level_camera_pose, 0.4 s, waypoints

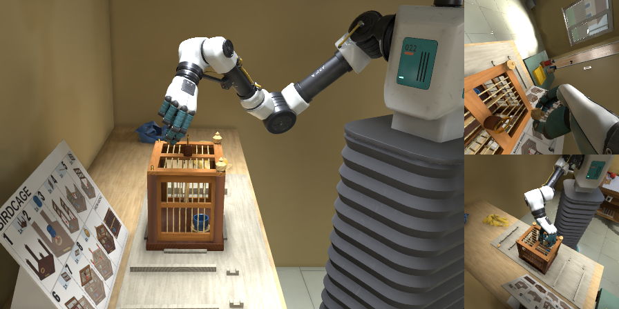R -132 325 996, -45 88 -12, 25 0 -97, 19, tips 15 29 125, 24 65 126, 7 62 126, -9 40 65, -21 39 59. Base. Camera 621, 2 34 94, 100 -5 0
R467581499455588488525500403019t500500500i500500500m500500500r500500500l500500500 B500500500

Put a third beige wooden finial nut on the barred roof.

R463584494457589484534500406015t500502500i500498500
